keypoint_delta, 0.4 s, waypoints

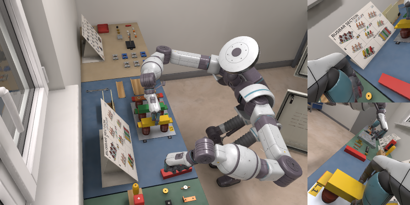R 27 1151 1142, 2 100 -7, 19 -7 -98, 25, tips 21 26 153, 22 87 154, 9 55 79. L 119 1097 733, 0 100 0, 98 0 -22, 0, tips 30 -55 100, 26 -59 154, 8 -55 93. Base. Camera 1262, 1 66 75, 100 -2 0

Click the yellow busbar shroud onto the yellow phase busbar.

R500507501502500485496502514t503529493i505472492m500500500 L500500500t501500500i500500500m500500500 B500500500
